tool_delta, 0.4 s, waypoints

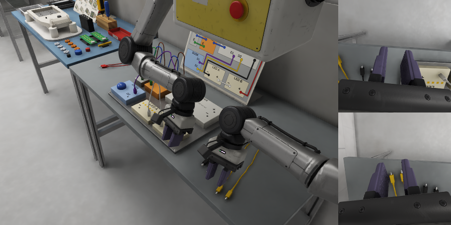R 122 593 462, -28 90 -34, -77 0 64, 26. L -2 577 597, -30 93 -20, -55 0 83, 26. Base. Camera 714, -1 62 79, 100 1 0

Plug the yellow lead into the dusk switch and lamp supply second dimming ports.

R404425522503551495500 L408449491514545479499
